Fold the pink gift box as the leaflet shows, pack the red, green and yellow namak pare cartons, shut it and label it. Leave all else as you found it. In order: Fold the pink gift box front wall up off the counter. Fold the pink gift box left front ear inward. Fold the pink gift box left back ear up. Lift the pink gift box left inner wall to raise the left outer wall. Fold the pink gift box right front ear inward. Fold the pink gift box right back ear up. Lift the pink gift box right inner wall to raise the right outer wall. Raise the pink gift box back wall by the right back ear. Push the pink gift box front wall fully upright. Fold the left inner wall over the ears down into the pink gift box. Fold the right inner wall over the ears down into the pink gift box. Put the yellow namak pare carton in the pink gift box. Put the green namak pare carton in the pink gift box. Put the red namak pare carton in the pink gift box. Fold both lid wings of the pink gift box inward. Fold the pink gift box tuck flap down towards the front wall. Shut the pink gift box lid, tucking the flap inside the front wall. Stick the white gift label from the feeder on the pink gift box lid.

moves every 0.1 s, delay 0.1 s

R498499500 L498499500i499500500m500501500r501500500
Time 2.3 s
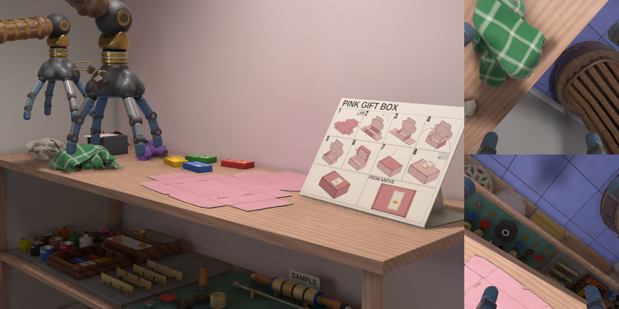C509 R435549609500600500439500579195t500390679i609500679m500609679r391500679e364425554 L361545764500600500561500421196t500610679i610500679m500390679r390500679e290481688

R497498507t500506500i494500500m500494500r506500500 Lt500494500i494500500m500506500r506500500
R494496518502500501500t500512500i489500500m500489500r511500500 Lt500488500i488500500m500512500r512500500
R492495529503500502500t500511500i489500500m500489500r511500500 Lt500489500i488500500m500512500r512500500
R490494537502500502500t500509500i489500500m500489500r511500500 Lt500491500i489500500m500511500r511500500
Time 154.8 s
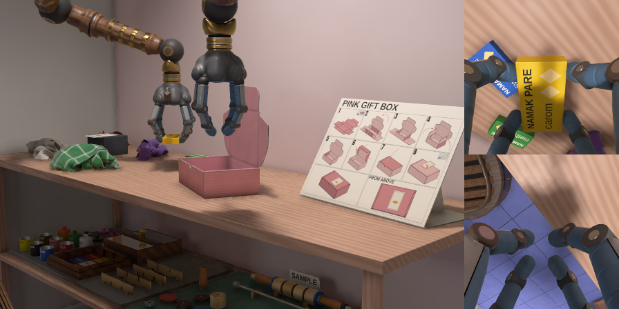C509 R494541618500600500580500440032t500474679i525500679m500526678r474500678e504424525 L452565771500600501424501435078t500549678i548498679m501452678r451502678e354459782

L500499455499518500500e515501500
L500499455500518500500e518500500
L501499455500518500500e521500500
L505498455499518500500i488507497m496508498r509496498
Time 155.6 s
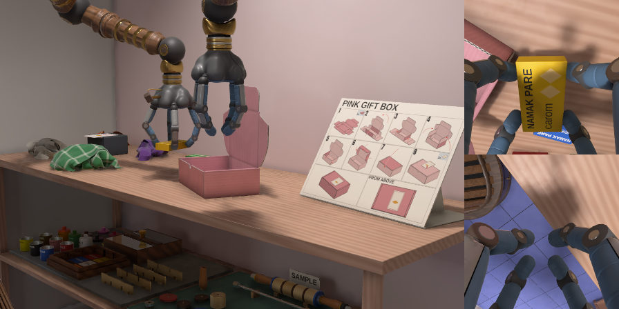C509 R494541618500600500580500440032t500474679i525500679m500526678r474500678e504424525 L457565732500600500401500486078t500549678i548499679m501452678r451501678e372460781

L528498466500518500500e546501489
L528499466500517499500e546500487
L528499466500517499500
L527498466500518500500i488508496m495508498
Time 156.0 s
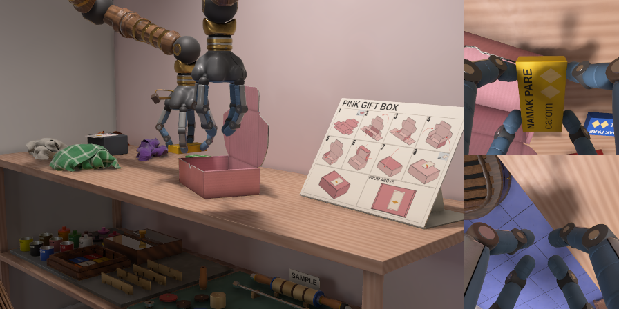C509 R494541618500600500580500440032t500474679i525500679m500526678r474500678e504424525 L470565717500600500401500514078t500549678i548499679m501452678r451501678e392459777

L527498466499517500500
L528499466499513499500
L528499467500508499500e539503477
L526498468e537501477
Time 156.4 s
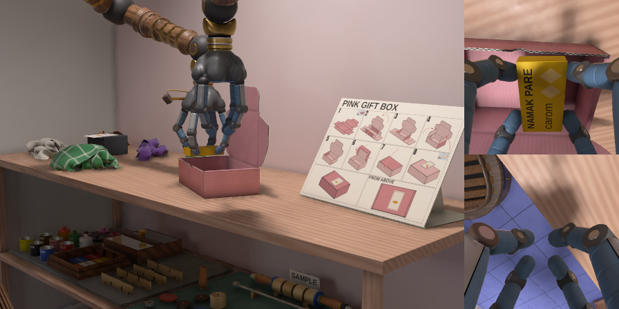C509 R494541618500600500580500440032t500474679i525500679m500526678r474500678e504424525 L482565702500600500408500538078t500550678i548499679m501452678r451501678e409460769

L522498472500501499500
L517499478
L510499486
L504499494m494507498r509495498
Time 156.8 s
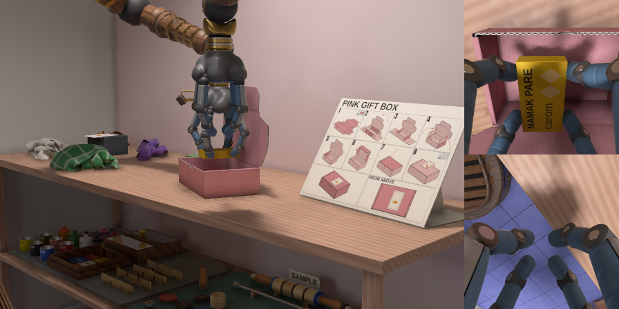C509 R494541618500600500580500440032t500474679i525500679m500526678r474500678e504424525 L493565689500600500409500541078t500550678i548499679m501452678r451501678e423461760

hold
hold
hold
hold
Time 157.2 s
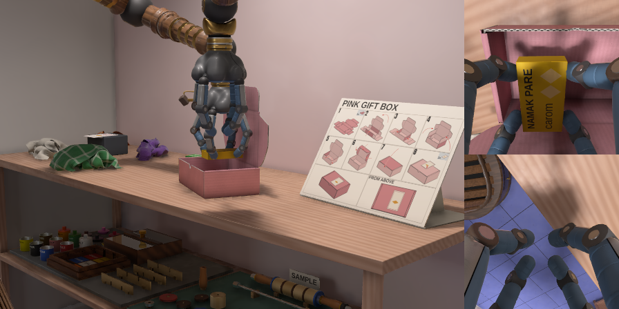C509 R494541618500600500580500440032t500474679i525500679m500526678r474500678e504424525 L494564688500600500409500541078t500550678i548499679m500452678r450501678e424462759

hold
L499499501
hold
L499500501
hold
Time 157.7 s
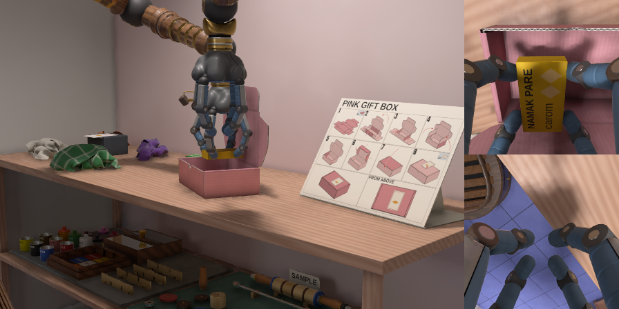C509 R494541618500600500580500440032t500474679i525500679m500526678r474500678e504424525 L494565688500600500409501541078t500550678i548499679m500452678r450501678e424462759

hold
L500513500
L501528501
L501535501e504518488
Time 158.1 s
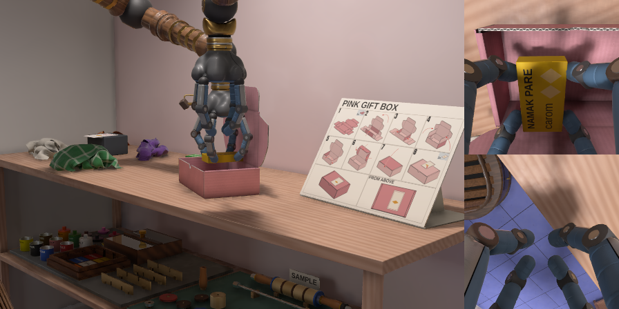C509 R494541618500600500580500440032t500474679i525500679m500526678r474500678e504424525 L495569689500600500409500541078t500550678i548499679m500452678r450501678e424463758

L500535500e504517488
L500531500e502517489
L499525500
L498516500
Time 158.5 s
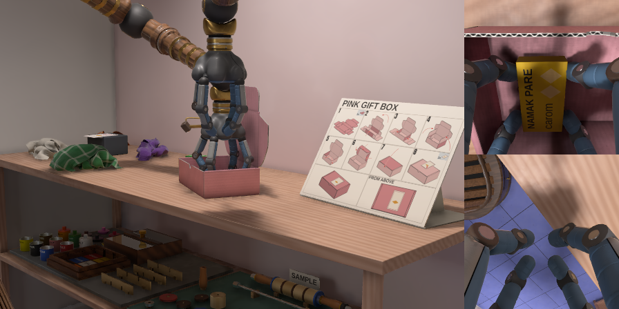C509 R494541618500600500580500440032t500474679i525500679m500526678r474500678e504424525 L495584689500600500409500541078t500550678i548499679m500452678r450501678e424471754

L498510500t500494498i491504497m496506498r507496498
L499504500t500498499i497502499m498502499r503499499
Lt500501500i501500500m500499500r499500500
Lt500502500i501501500m500499500r499500500
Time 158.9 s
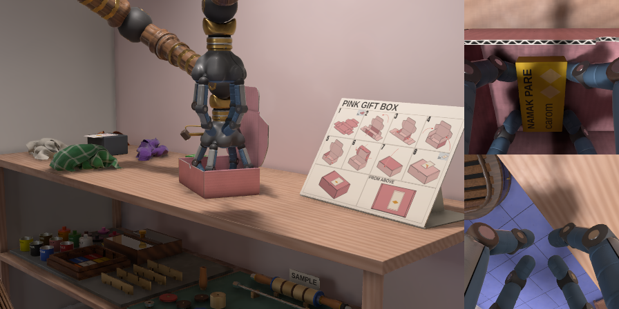C509 R494541618500600500580500440032t500474679i525500679m500526678r474500678e504424525 L495588689500600500409500541079t500550678i548498679m500452678r450502678e424474752

Lt500502500i502501500m500498500r498499500
Lt500502500i502501500m499497500r497499500
Lt500506500i507501500m499493500r494499500
Lt500509500i511502500m499491500r491498500
Lt500506500i508501500r494499500
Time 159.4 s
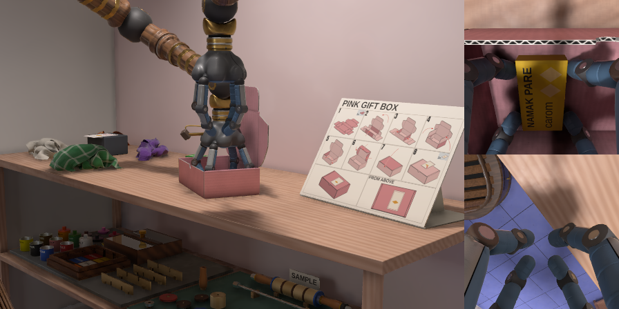C509 R494541618500600500580500440032t500474679i525500679m500526678r474500678e504424525 L495588689500600500409501541090t500556678i554499679m500446678r445502678e424474752

Li504501500m500496501
hold
Lr500499500
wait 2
L499488500t500506501i506500500m500494500r494500501
L499475500
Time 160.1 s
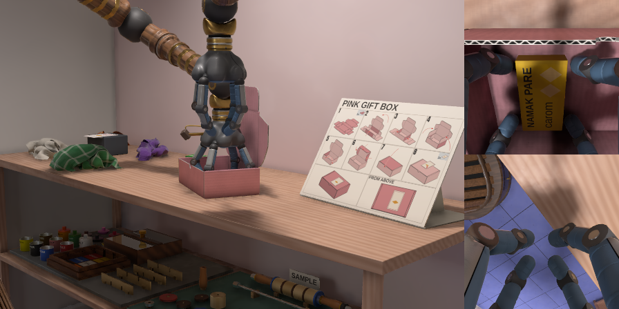C509 R494541618500600500580500440032t500474679i525500679m500526678r474500678e504424525 L495588689500600500409501541100t500560678i560500679m500441679r441500678e424474752

L499465500t500505500e504481508
L498460502e503477510
L493458511e494477516
L486461523e484477522
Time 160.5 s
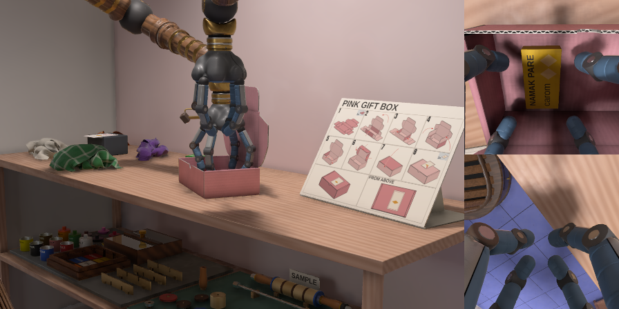C509 R494541618500600500580500440032t500474679i525500679m500526678r474500678e504424525 L495574689501600500409501541111t500566679i565500679m500435679r435500679e424466757

L479475537500498501500e472483526
L472491547500496501500e463490527
L470500550500495501500e458494526
L471500551500493500500e458493523
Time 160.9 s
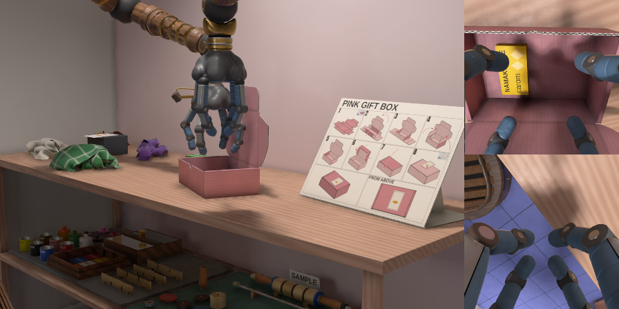C509 R494541618500600500580500440032t500474679i525500679m500526678r474500678e504424525 L486563704501600500408500538112t500566679i565500679m500435679r435500679e411458768

L471500550500492500500e457494520
L471500549500492501500e459493517
L471500549500493501500e459492515
L472499550500493500500e460493512
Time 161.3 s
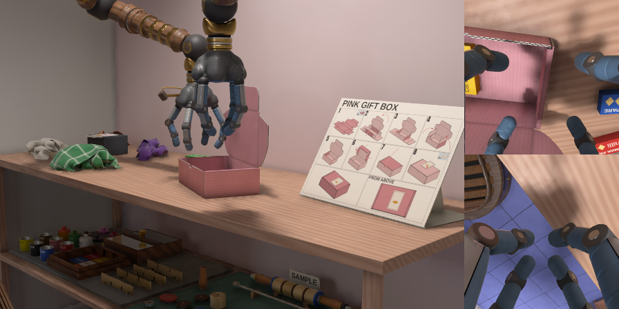C509 R494541618500600500580500440032t500474679i525500679m500526678r474500678e504424525 L473563726500600500404501528112t500566679i565500679m500435679r435500679e390455778

L479499551501492500500e467493509
L487499554501492500500e476493506
L497500555500492501500e486496503
L505500556500492501500e495498501
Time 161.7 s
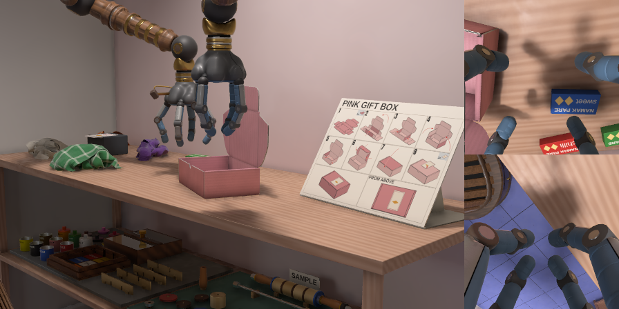C509 R494541618500600500580500440032t500474679i525500679m500526678r474500678e504424525 L464563750501600500401501517112t500566679i565500679m500435679r435500679e373451783

L508499555501493500500e501499500
L508499555501493500500e503499500
L507499555501492500500e506501499
L507498555501492499500e508504498
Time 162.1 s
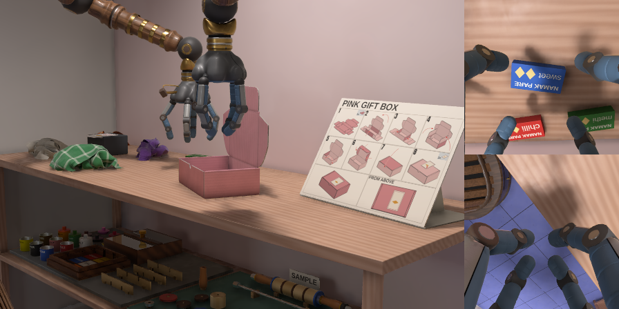C509 R494541618500600500580500440032t500474679i525500679m500526678r474500678e504424525 L467564775500600499400500505112t500566679i565500679m500435679r435500679e372451783

L507498555501493499500e512505497
L507499554501493500500e518505496
L506499548501492500500e520505496
L506499540502493500500e519505495
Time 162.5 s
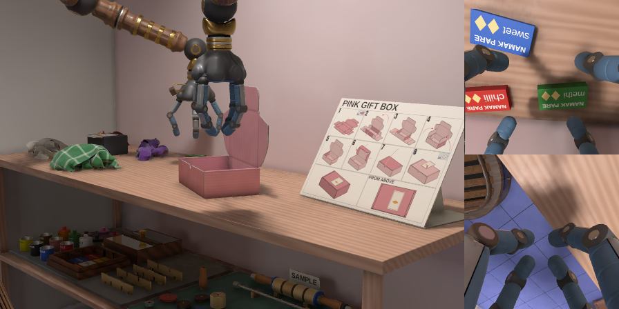C509 R494541618500600500580500440032t500474679i525500679m500526678r474500678e504424525 L470564801500600499400500493112t500566679i565500679m500435679r435500679e376452782

L504499530e517504495
L503498521501499499500e514503496
L501498510
L500499502
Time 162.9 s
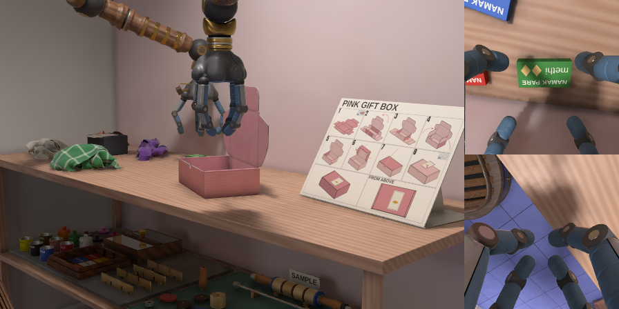C509 R494541618500600500580500440032t500474679i525500679m500526678r474500678e504424525 L472564816500600499401500487112t500566679i565500679m500435679r435500679e382453781

R499499499
hold
hold
L499498499
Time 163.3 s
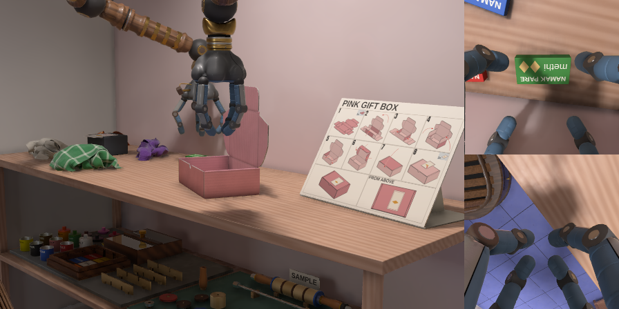C509 R494541618500600500580500440032t500474679i525500679m500526678r474500678e504424525 L473564817500600500401500487112t500566679i565500679m500435679r435500679e382454781

hold
L499497498
hold
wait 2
L499515499
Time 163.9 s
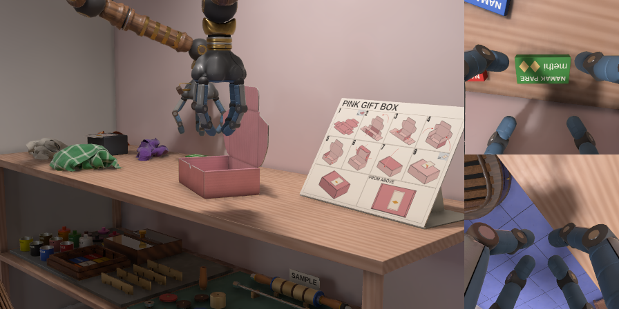C509 R494541618500600500580500440032t500474679i525500679m500526678r474500678e504424525 L473564817500600500401500487112t500566679i565500679m500435679r435500679e382453781

L500531500
L500537500501499500500
L500535500e518522488
L499532499e518519488
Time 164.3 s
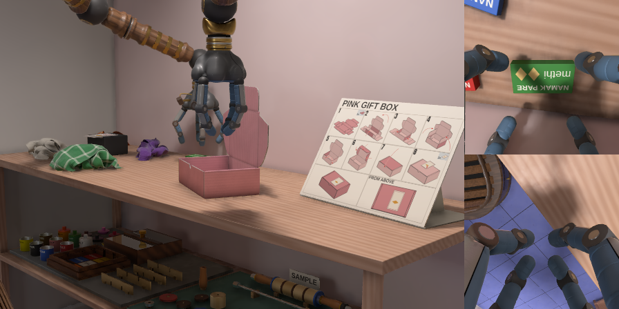C509 R494541618500600500580500440032t500474679i525500679m500526678r474500678e504424525 L473575817500600500401500486112t500566679i565500679m500435679r435500679e385461778

L499525499
L499517499
L499510499
L499504499
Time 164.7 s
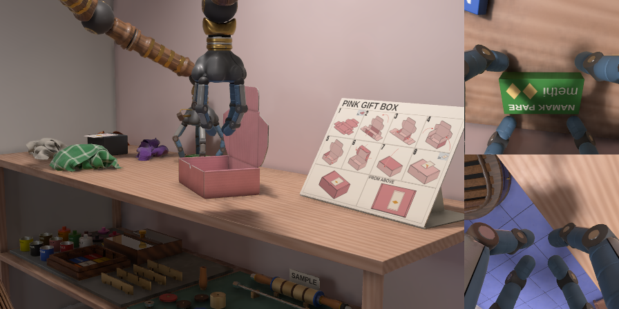C509 R494541618500600500580500440032t500474679i525500679m500526678r474500678e504424525 L473587817500600500401500486112t500566679i565500679m500435679r435500679e390468774

hold
L500498498500500500500
hold
Lt500497500i497500500m500503500r503500500
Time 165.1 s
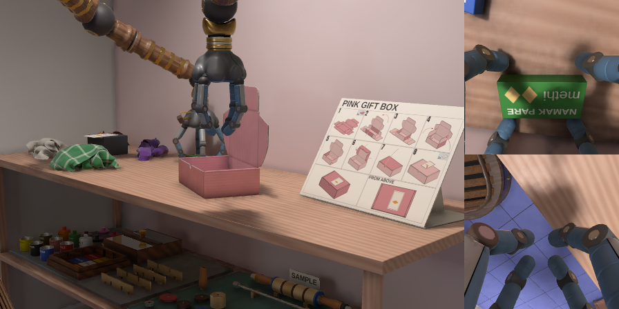C509 R494541618500600500580500440032t500474679i525500679m500526678r474500678e504424525 L473589817500600500401500486112t500566679i565500679m500435679r435500679e391469773

Lt500495500i495500500m500505500r505500500
Li495500500m500505500r505500500
Lt500495500i495500500m500505500r506500500
Lt500495500i495500500m500505500r506500500
Lt500495500i495500500m500506500r506500499
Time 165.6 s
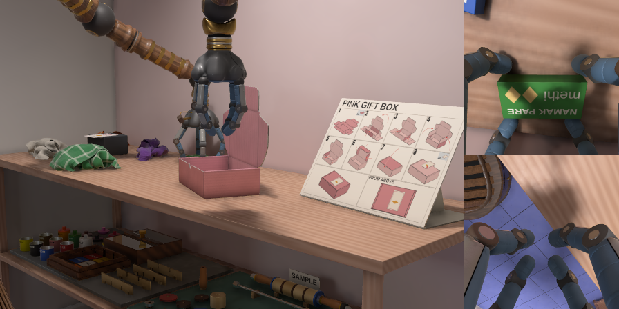C509 R494541618500600500580500440032t500474679i525500679m500526678r474500678e504424525 L473589817500600500401500486102t500561679i560500679m500440679r440500679e391469773

Lt500495500i495500500m500506500r506500499
Lt500495500i495500500m500506500r506500500
Lt500495500i495500500m500506500r505500500
Lt500495500i495500500m500506500r505500500
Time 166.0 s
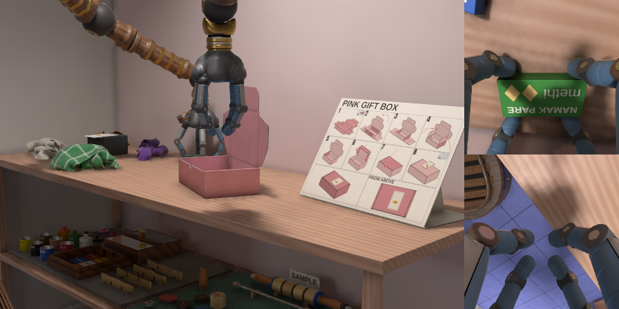C509 R494541618500600500580500440032t500474679i525500679m500526678r474500678e504424525 L473589817500600500401500486088t500554679i555500679m500446679r447500679e391469773

Lt500500501i495500500m500506500r501500500
Lt500498500i496500499m500504499r505500499
Lt500494498i492500497m500508497r509501497
Lt500491497i488499496m501511496r513501496
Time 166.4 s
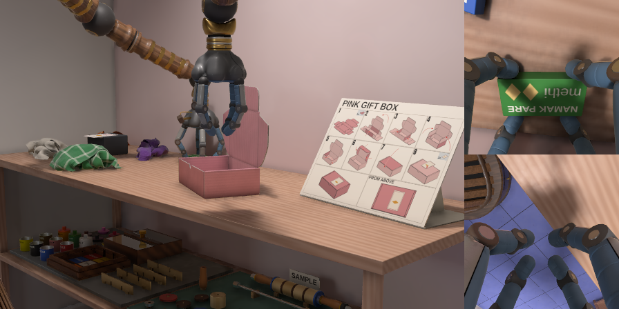C509 R494541618500600500580500440032t500474679i525500679m500526678r474500678e504424525 L473589817500600500401500486082t500552679i551501679m499450679r450500679e391469773

L499497499
L499489499
L499478498500499500500i491498498
L499467499500497500500r510503498e494482509
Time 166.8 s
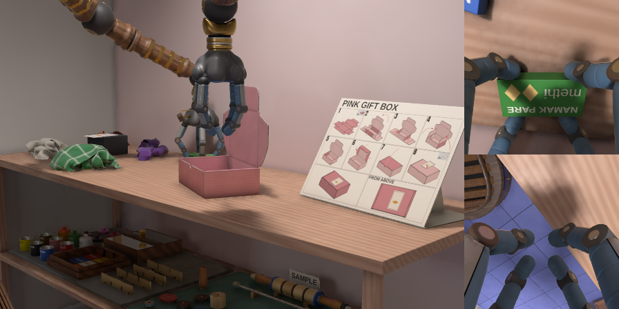C509 R494541618500600500580500440032t500474679i525500679m500526678r474500678e504424525 L473586817500600500401500486079t500550678i550501678m499452678r452499678e390468774

L499461497500495500500i491497498m503509498e492477511
L498458486500491500500e487476512
L497461473500488500500e485478511
L496475460499487500500e485485507
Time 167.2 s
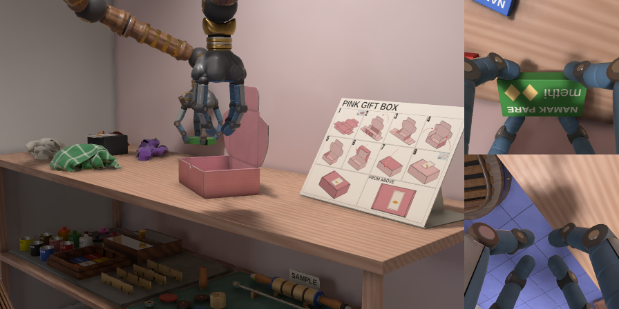C509 R494541618500600500580500440032t500474679i525500679m500526678r474500678e504424525 L473569813500600501403501475079t500550678i550501678m499452678r452499678e383458780

L496490450499486500500e490494504
L496497445499486500500m503509497r510504497
L496499446499487500500
L495499446499487501500e498504499
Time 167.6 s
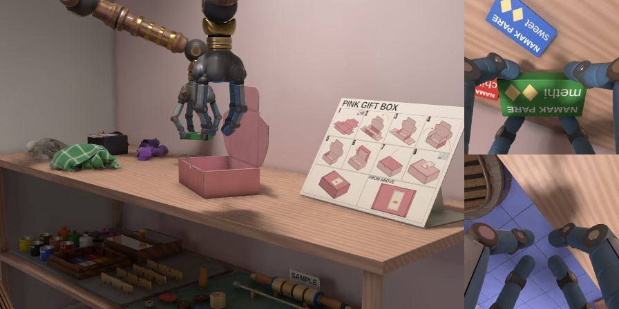C509 R494541618500600500580500440032t500474679i525500679m500526678r474500678e504424525 L471565792501600501411501455079t500550678i550501678m499452678r452499678e375453782

L495499446499486501500e501502499
L495499446499487500500e503505498
L495499445499487500500i491496498m504509497r510505497e504509497
L496499446499486500500e506511496
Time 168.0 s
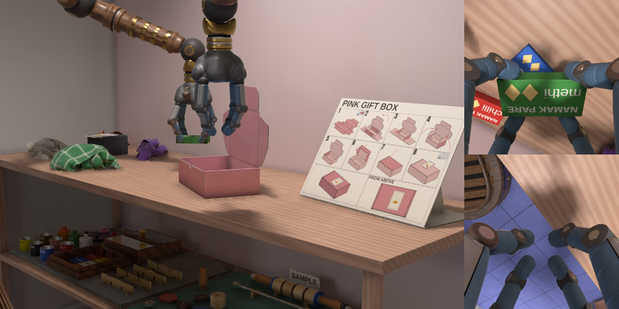C509 R494541618500600500580500440032t500474679i525500679m500526678r474500678e504424525 L469565768500600501422501437079t500550678i550501678m499452678r452499678e373454782

L496499446500487500500e509513495
L496499446500487500500e511514494
L498499446499487500500e514516493
L505499448499487500500e522517490
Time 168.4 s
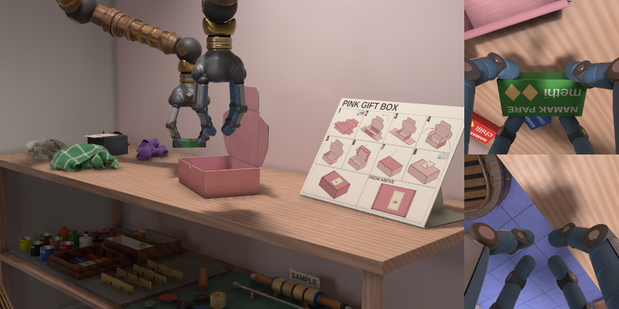C509 R494541618500600500580500440032t500474679i525500679m500526678r474500678e504424525 L468565744501600501437501422079t500550678i550501678m499452678r452500678e375459781

L513499449500486501500m505509498r509506497e530518487
L521499452500486501500e537518484
L528499456499488500500e539517482
L528498461499493499500e538513482
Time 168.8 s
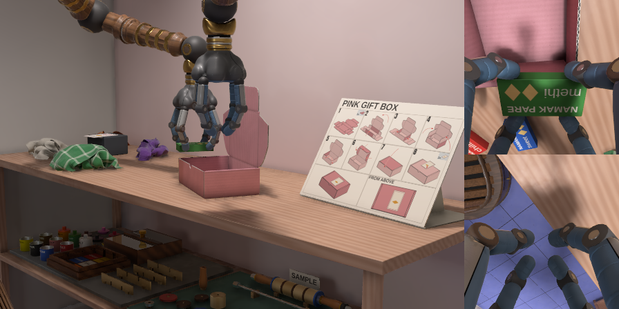C509 R494541618500600500580500440032t500474679i525500679m500526678r474500678e504424525 L475565723500600500455500411079t500550678i550501678m500452679r452500678e387466775

L524498466e535508483
L518498474500499500500i490495497r509507497
L513498481
L506499490
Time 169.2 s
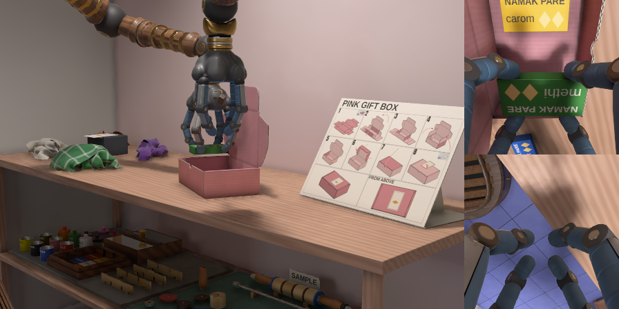C509 R494541618500600500580500440032t500474679i525500679m500526678r474500678e504424525 L486564709499600500459500409079t500551678i550501678m500452679r452500678e401470769

L501499497500501499500
hold
hold
hold
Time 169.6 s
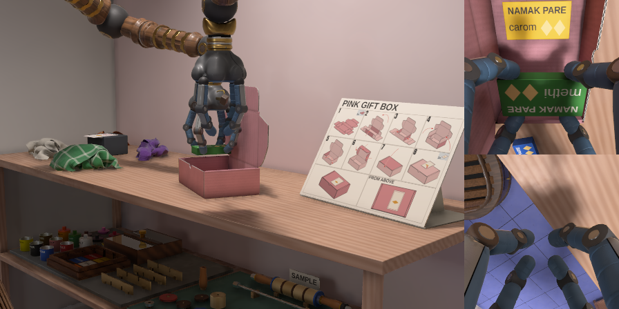C509 R494541618500600500580500440032t500474679i525500679m500526678r474500678e504424525 L487564708500600500459500409079t500551678i550501678m499452679r452500678e404471767

hold
L500500500
hold
L499500500t500492498i491494498m506509497
hold
